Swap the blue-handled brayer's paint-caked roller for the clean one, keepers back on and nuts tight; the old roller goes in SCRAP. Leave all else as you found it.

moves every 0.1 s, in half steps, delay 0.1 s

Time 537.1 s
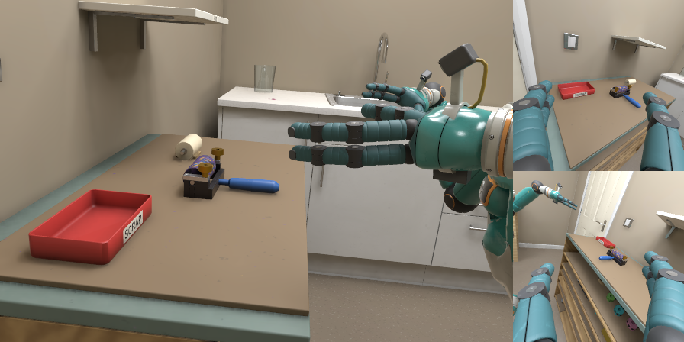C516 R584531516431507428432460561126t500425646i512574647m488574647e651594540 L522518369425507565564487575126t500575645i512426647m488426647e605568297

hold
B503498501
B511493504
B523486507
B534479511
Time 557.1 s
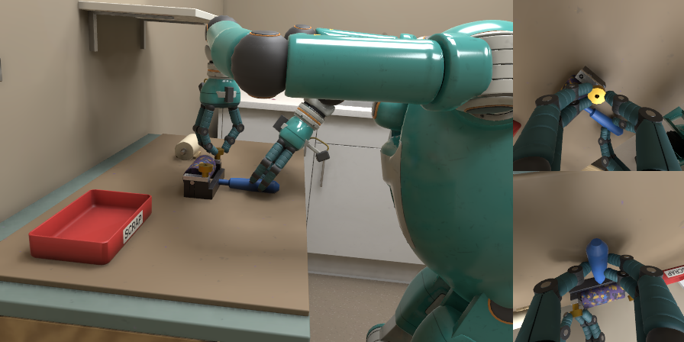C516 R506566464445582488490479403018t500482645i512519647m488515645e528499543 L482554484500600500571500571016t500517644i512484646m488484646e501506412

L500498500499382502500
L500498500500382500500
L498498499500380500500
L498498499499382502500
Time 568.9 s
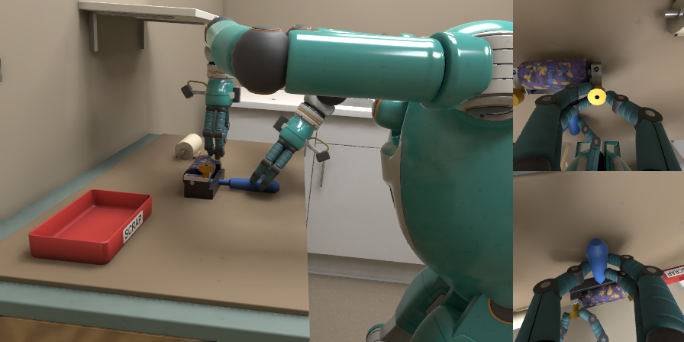C516 R506566464445582488490479403018t500481645i512519646m488515645e528499543 L481554484500600500497500600017t500517645i512483646m488483646e500505412

L498500499499378502500
L498500499500380500500t500491497
L499500497500380500500t500492497
L501500498500380500500e500510500
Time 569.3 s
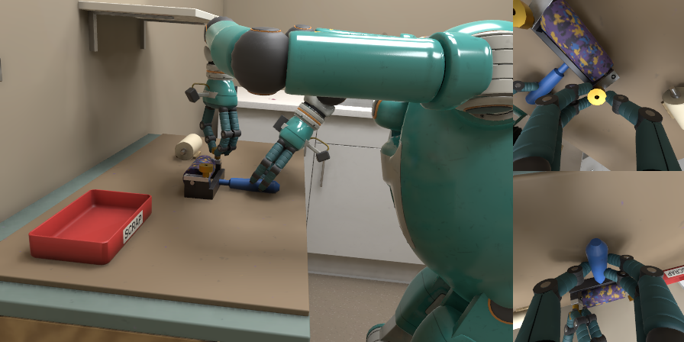C516 R506566464445582488490479403018t500481645i512519646m488515645e528499543 L481554484500600500420500560017t500517645i512483646m488483646e500505412

L501500498500378500500t500491497i500506498
L501500498500378500500t500492497i500505498
L501500498500380500500t500491497i500506498m500507498
L501500498500380500500t500492497i500505498m500506498
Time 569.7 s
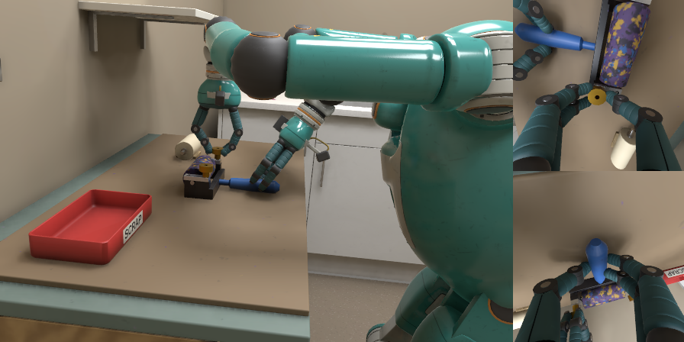C516 R506566464445582488490479403018t500481645i512519646m488515645e528499543 L481554483500600500403500475017t500517645i512484646m488483646e501507411

L503500499498378499500
L503500499498378499500t500494498i500503499m500505499
L503500499499380502500t500498500i500501500m500502500
L503500499499388502500t500501500i500499500m500499500
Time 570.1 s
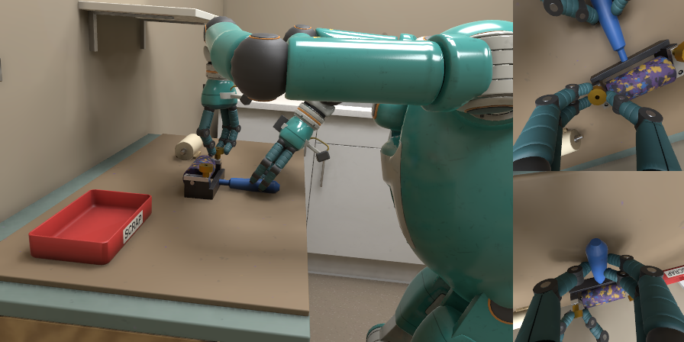C516 R506566464445582488490479403018t500481645i512519646m488515645e528499543 L481554483500600500459500409018t500518645i512484646m488483646e501507411

L502500501500428500500t500502500i500498500m500498500
L500500500t500503500i500496500m500497500
L498500499500496500500t500503500i500496500m500496500
Lm500497500
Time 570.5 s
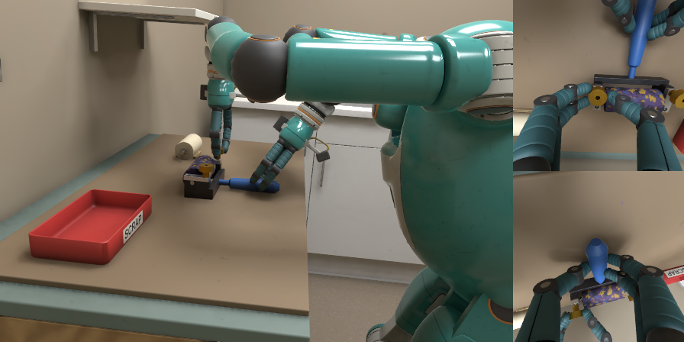C516 R506566464445582488490479403018t500481645i512519646m488515645e528499543 L482554483500600500490500400024t500521646i512480646m488480646e501508412

Lt500502500i500498500
L500500500500508500500i500498501m500499500
L500500500500550500500t500501500m500499500
L499500502500594500500t500501500
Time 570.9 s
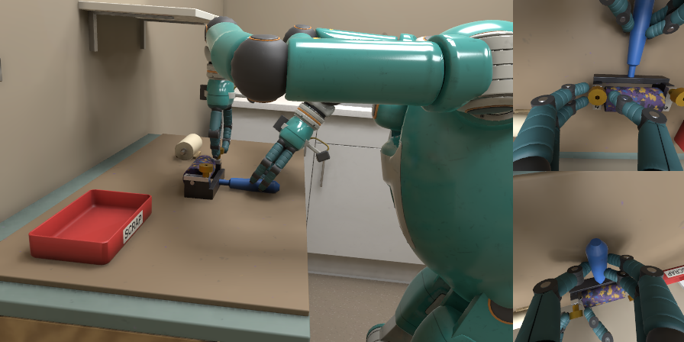C516 R506566464445582488490479403018t500481645i512519646m488515645e528499543 L482554483500600500475500403028t500523646i512478647m488478646e501508412

L497500501501616498500i500499500
L499500502501620498500
L499500502500622500500
L499502502500622500500
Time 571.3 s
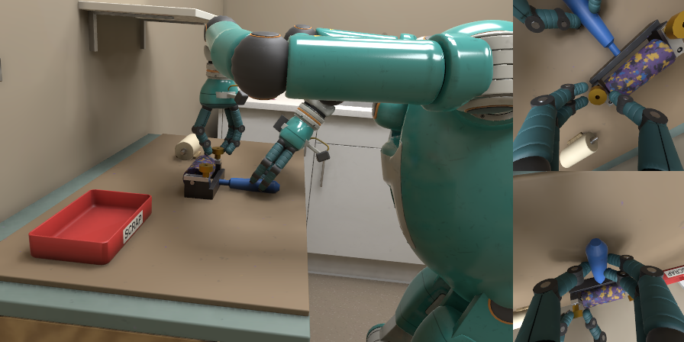C516 R506566464444582488490479403018t500481645i512519646m488515645e528499543 L481554483500600500410500457030t500524646i512477647m488477646e501506412

L499502502501620498500
L499502502501620498500
L501500503500620500500
L502500501500622500500
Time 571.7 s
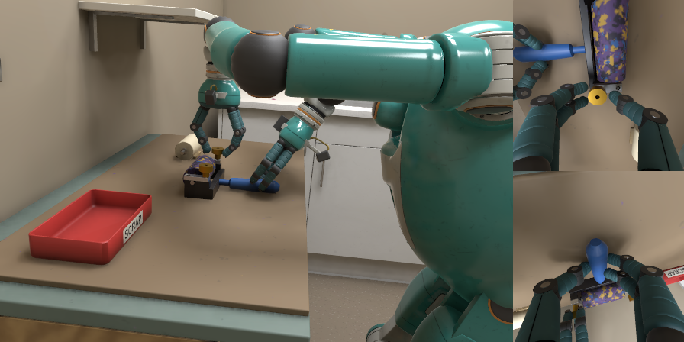C516 R506566464445582488490479403018t500481645i512519646m488515645e528499543 L481554484500600500410500544030t500524646i512477647m488477646e500506412

L502500501501622498500
L500500500501620498500
L500500500500620500500
L503500499500620500500
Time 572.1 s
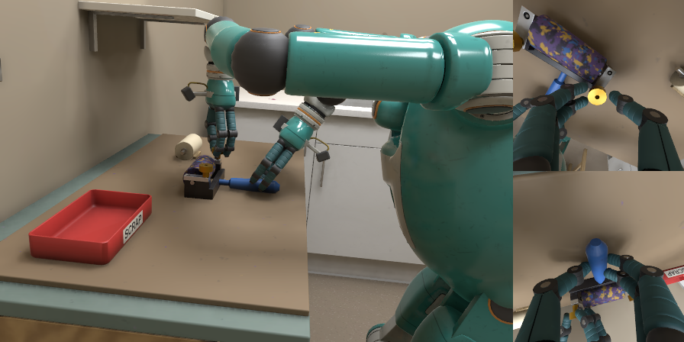C516 R506566464445582488490479403018t500481645i512519646m488515645e528499543 L481554484500600500478500598030t500524646i512477647m488477646e500505412

L503500499501620498500
L501500498501622498500
L500500500500622500500
L502504501500620500500
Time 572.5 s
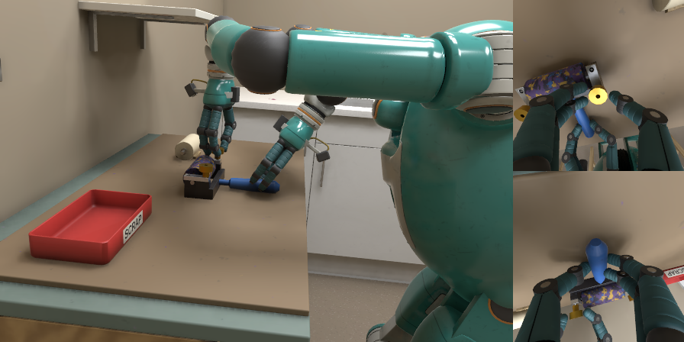C516 R506566464444582488490479403018t500481645i512518646m488515645e528499543 L482554483500600500563500578030t500524646i512476647m488477646e501505412

L502502501501620498500i500501500
L501500498501620498500t500496500i500504500m500504500
L499500497501620498500t500495500i500505500m500505500
L499500497500622500500t500495500i500505500
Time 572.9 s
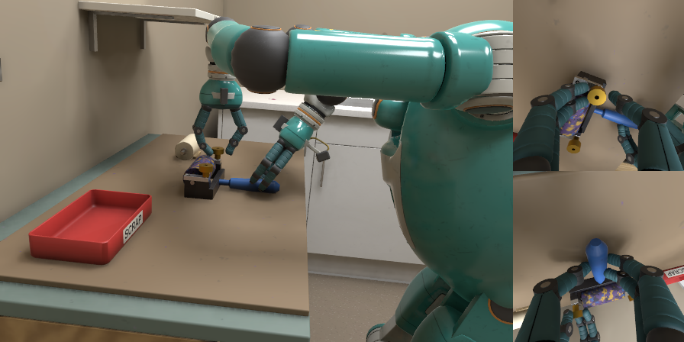C516 R506566464444582488490479403018t500481645i512519646m488515645e528499543 L482554483500600500600500500024t500521646i512479647m488480646e500505411

L498500499500622500500t500495500i500505500m500504500
L500500500501604498500t500498499i500502499m500500499
L502500501501522498500t500494497i500504498m500503498
L501500503500432500500t500490495i500508497m500507497
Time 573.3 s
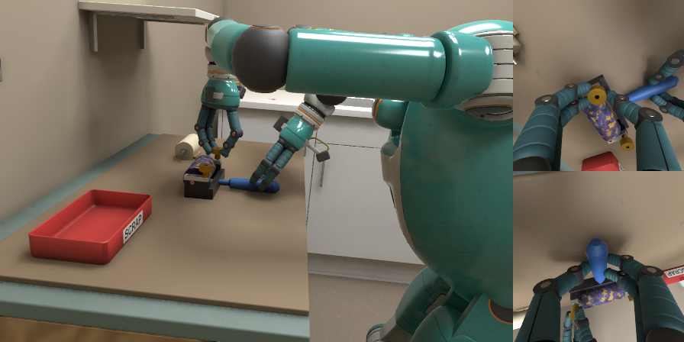C516 R506566464445582488490479403018t500481645i512518646m488515645e528499543 L482554483500600500583500444019t500518645i512482646m488482646e500504411

L501498503499388502500t500489496i500508497m500509497
L501498503499380502500t500494498i500505499m500506499
L499498502500380500500t500493498m500506499
L499498502500378500500t500494498
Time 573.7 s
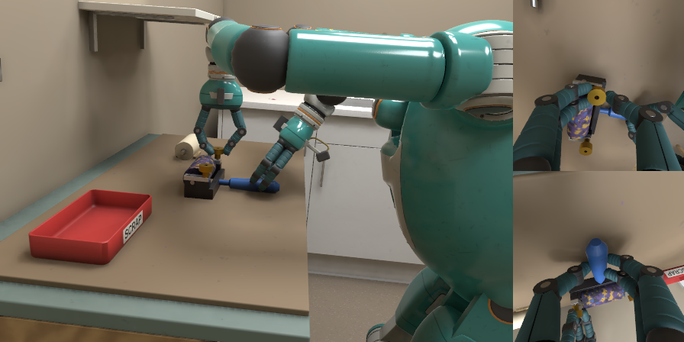C516 R506566464445582488490479403018t500481645i512519646m488515645e528499543 L482554483500600500597500525017t500517645i512483646m488483646e500504411

L499500502499378502500i500505498
L499500502499380502500t500493497
L499500502500380500500t500493498
L498500499500378500500
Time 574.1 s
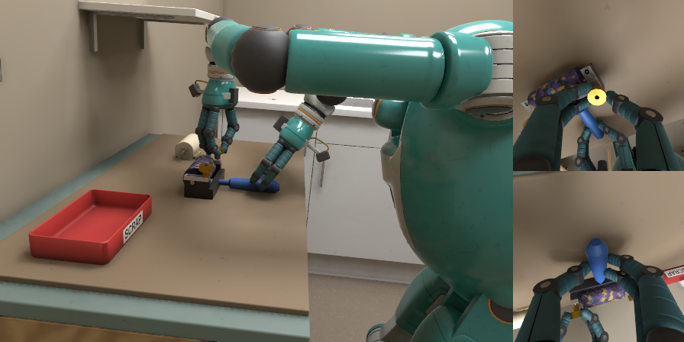C516 R506566464444582488490479403018t500481645i512519646m488515645e528499543 L482554484500600500541500591017t500517645i512483646m488483646e500505412

L498498499499378502500
L498498499499380502500
L498500499499380502500t500492497m500506498
L498500499500378500500t500493498
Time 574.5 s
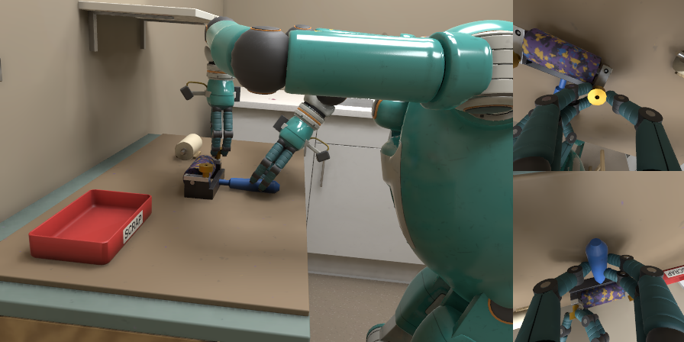C516 R506566464445582488490479403018t500481645i512519646m488515645e528499543 L481554484500600500454500589017t500517645i512483646m488484646e500505412

L499500497500380500500t500492497e500510500
L499500497500380500500t500493498
L501500498499378502500t500493497
L501500498499378502500t500492497m500507498
